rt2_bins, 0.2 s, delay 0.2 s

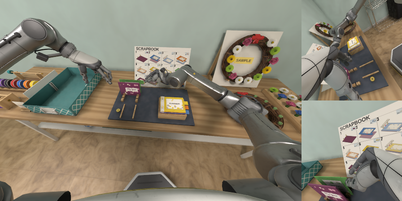R 706 -6 141, 12 83 -54, 99 -14 1, 5, tips 16 36 134, 17 66 135, 7 47 80, -11 44 71. L 560 241 247, 0 0 -100, -3 100 0, 100, tips 9 8 134, 25 -112 135, 7 -104 135, -11 -44 71. Base. Head -3 48. Camera 135 -3 565, 67 -4 -75, -5 -100 0

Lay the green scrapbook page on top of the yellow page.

0 128 131 127 128 128 128 245 128 128 128 128 128 128 128 128 128 128 128 128 128 128 128 128 128 128 0 128 128 128 128 128 128 128 128 128 128 128 128 128 128 128 128 128
